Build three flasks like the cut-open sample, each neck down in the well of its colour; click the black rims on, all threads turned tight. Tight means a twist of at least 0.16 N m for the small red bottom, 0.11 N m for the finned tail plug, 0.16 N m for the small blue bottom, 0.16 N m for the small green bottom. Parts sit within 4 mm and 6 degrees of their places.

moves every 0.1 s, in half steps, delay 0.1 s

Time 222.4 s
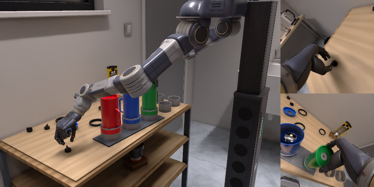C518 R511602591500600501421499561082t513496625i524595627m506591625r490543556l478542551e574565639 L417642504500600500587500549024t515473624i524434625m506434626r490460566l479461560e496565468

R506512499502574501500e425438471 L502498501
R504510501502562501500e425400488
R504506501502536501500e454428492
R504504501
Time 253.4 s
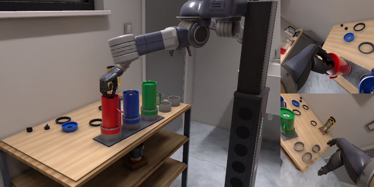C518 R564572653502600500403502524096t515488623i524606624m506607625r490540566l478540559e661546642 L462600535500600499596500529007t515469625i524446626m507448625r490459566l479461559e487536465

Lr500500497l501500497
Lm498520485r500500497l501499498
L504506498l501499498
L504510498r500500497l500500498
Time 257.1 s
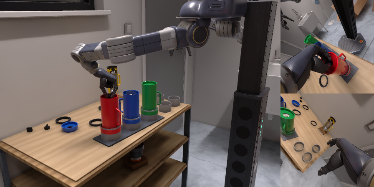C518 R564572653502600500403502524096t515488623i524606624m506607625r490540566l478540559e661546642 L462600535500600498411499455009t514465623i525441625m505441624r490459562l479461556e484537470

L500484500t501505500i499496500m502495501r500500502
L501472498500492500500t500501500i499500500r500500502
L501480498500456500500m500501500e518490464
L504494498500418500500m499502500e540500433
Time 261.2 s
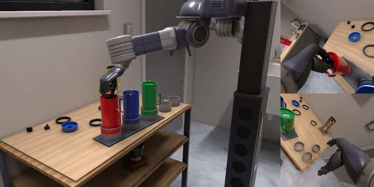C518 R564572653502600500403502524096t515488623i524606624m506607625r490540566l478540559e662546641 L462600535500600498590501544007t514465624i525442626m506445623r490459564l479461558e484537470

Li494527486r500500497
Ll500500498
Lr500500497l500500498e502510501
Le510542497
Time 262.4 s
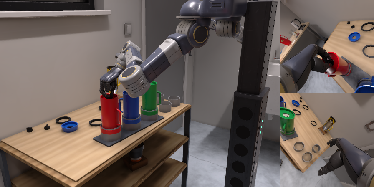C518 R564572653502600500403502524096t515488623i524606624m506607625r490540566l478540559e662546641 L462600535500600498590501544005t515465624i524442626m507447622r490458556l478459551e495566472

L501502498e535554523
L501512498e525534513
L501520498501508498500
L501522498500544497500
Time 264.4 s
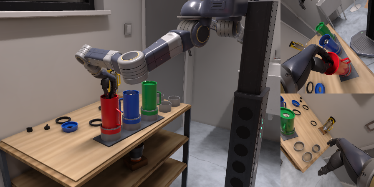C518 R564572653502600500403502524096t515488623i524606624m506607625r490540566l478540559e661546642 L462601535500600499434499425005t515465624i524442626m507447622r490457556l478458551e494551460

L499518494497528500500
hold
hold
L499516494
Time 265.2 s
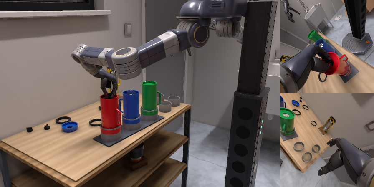C518 R564572653502600500403502524096t515488623i524606624m506607625r490540566l478540559e661546642 L462601535500600498419499441006t515465624i524441625m506446623r490458557l478458553e489549467

L502496497499458502500t500504500i500498500m500492503r500501507
L502498497500426503500t500506501i500498500l500501503e545514444
L502498497502446501500t500503501i500499500m500498501r500500502
L503502500500480500500t500501500
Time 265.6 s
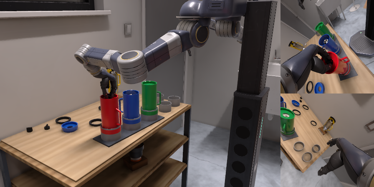C518 R564572653502600500403502524096t515488623i524606624m506607625r490540566l478540559e662546641 L462600534500600498441498420014t515467624i524439625m506438625r490460565l479461559e494550460

Lt500499500m500501500
Lm500501500
hold
hold
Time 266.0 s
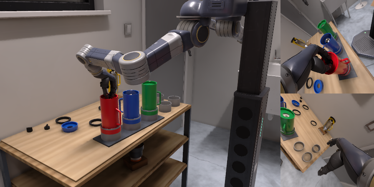C518 R564572653502600500403502524096t515488623i524606624m506607625r490540566l478540559e661546641 L462600535500600498448498415014t515468624i524438625m507439625r490460566l478461560e496551458

hold
Lt500495500i500505500m500505500
hold
Lt500495500i500505500m500505500
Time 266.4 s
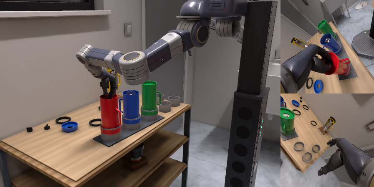C518 R564572653502600500403502524096t515488623i524606624m506607625r490540566l478540559e662546641 L462600535500600498448499415010t515466625i524441626m507441625r490460566l478461560e496551458

Lt500500499i500506500m499500500
Li500505500m500499500
Lt501492498i499503499m500504499
Lt503471489i497512494m499513494r500500498l501500498
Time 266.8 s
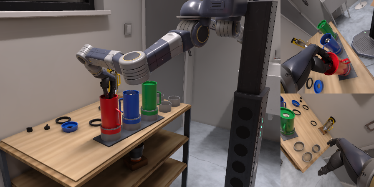C518 R564572653502600500403502524096t515488623i524606624m506607625r490540566l478540559e662546641 L462600535500600498448498415007t515466624i524445626m506442625r490460566l478461560e496551458

L500502497t506455475i495521488m498521488r500500497
Lt508451466i493528484m498524484l501499497
Lt508454468i493530483r500500497
L500504497t507455469i494532482m498523486r500500497l501500497
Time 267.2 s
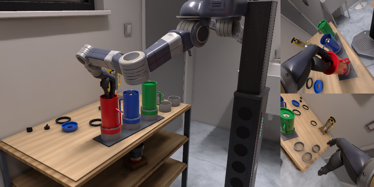C518 R564572653502600500403502524096t515488623i524606624m506607625r490540566l478540559e662546641 L462601535500600498448499415001t516460623i524442626m506445624r490460563l479460557e496551458

L501514496t506455469i493531482l500500498
L501520496m498522486r500500497l500500498
L501522496t507454467i494529484m498522485l500500498
hold
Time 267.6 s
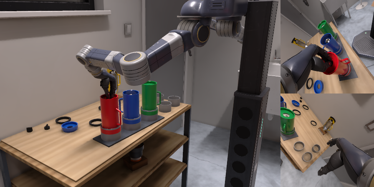C518 R564572653502600500403502524096t515488623i524606624m506607625r490540566l478540559e662546641 L462601535500600499448500415001t517460623i524442626m506446624r490460559l479460554e496552458

Lr500499498l500499498
hold
hold
L499522494497516500500r500499499l500499499
L499522494499542502500
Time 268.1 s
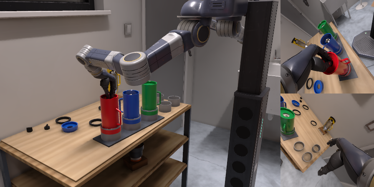C518 R564572653502600500403502524096t515488623i524606624m506607625r490540566l478540559e661546642 L462601535500600499448500415001t517460623i524442626m506446624r490459557l478459552e496552458

L499522494498556503500e467490540
L501522496496560502500m498521486r499499499e463482545
L501522496496546502500
hold
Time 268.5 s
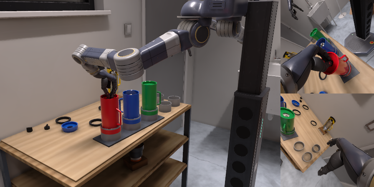C518 R564572653502600500403502524096t515488623i524606624m506607625r490540566l478540559e661546642 L462601535500600500424500435000t519459623i524442626m506447624r490459557l478459552e489549466

L499520494
L499520494499502502500
hold
hold
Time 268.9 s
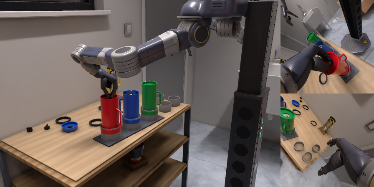C518 R564572653502600500403502524096t515488623i524606624m506607625r490540566l478540559e661546642 L462601535501600500415500447000t519459623i524442626m506447624r489458556l478458551e488548468

L501522496498544503500
L501522496499580504500e467484560
L498520496499558502500
L498520496499520502500
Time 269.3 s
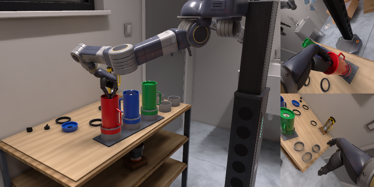C518 R564572653502600501403502524096t515488623i524606624m506607625r490540566l478540559e661546642 L463601535500600500406500467000t519459623i523441626m506447624r489458556l478458551e484546475

hold
L499520494
hold
hold
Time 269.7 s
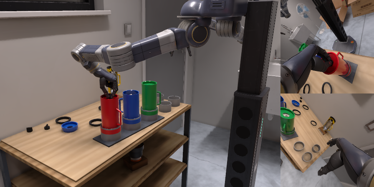C518 R564572653502600500403502524096t515488623i524606624m506607625r490540566l478540559e661546641 L462601534501600499402501483000t519459623i523441626m506447624r489458556l478458551e483545477

L500522497
L500524497500512503500
L498524496500534503500e489488522
L498524496500548503500e482472532
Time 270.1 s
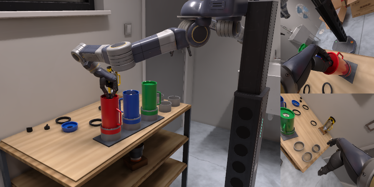C518 R564572654502600500403502524096t515488623i524606624m506607625r490540566l478540559e661546642 L462601535501600499401501484000t519459623i523441626m506448624r489458556l478458551e483545478

L500524497500554503500e484468533
L498524496500544503500e488474528
L498524496502522501500e494490515
hold
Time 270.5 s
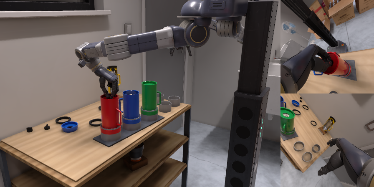C518 R564572654502600500403502524096t515488623i524606624m506607625r490540566l478540559e661546642 L462601535500600499402501521000t520459623i523441626m506448623r489458556l478458551e479537485

hold
hold
hold
L498526499502504504500
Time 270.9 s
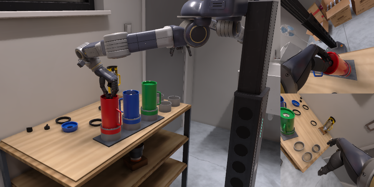C518 R564572653502600500403502524096t515488623i524606624m506607625r490540566l478540559e661546642 L462601534501600499403501524000t520459623i523441626m506448624r489458556l478458551e479536485

L500526497503524502500
L500526497503544502500e494500523
L500526497502552501500e492480529
L500526497502550501500e494478523
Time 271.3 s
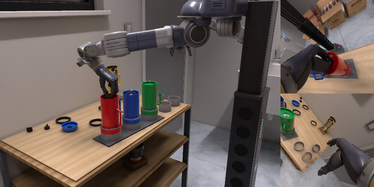C518 R564572654502600500403502524096t515488623i524606624m506607625r490540566l478540559e661546642 L462601534500600499408501540000t520459623i523441626m506448623r489458556l478458551e478535488

L500526497504532501500e497494510
L500526497504512501500e499506504
hold
hold
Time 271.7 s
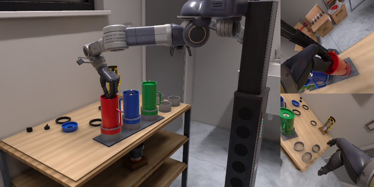C518 R564572654502600500403502524096t515488623i524606624m506607625r490540566l478540559e661545642 L462601534500600499420501561000t520459623i523441626m506448623r489458556l478458551e477530491

hold
hold
Le502520494
Le503532492
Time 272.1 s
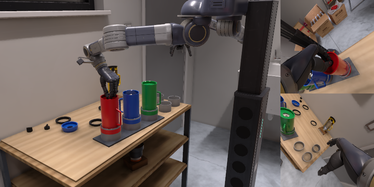C518 R564572654502600500403502524096t515488623i524606624m506607625r490540566l478540559e661545641 L462601534500600499421501561000t520459623i523441626m506448623r489458556l478458551e477530491

Le505540489
L500520497t501472486i497517493m499512493
L500508497t500497499i500502499m500501499
L498500499t500501500i500499500m500499500
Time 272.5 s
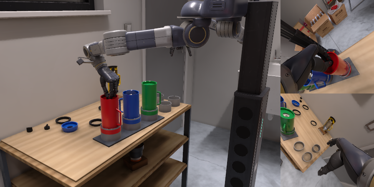C518 R564572653502600500403502524096t515488623i524606624m506607625r490540566l478540559e661546642 L462601534500600499421501561000t520459623i523441626m505447624r489458556l478458551e478534490

L501500498t500503500i500497500m501498500
Lt500503500i500496500m500497500
L504500498t499508500i500493500m500493500r500501502l500500501
L503492500t497510501i500493500m500492501r500501504
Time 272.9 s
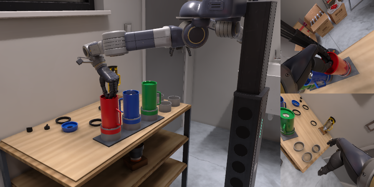C518 R564572653502600500403502524096t515488623i524606624m506607625r490540566l478540559e661546642 L462601534500600500421500561005t520462623i523439626m506445624r489458556l478458551e478534489

L502478501t496508501i500498499l501502505
L502474501500482500500t497503501r500501506l501501503
L504486501500442500500m500498500
L503498500500410500500i500501500r500500504l501502503e513518458
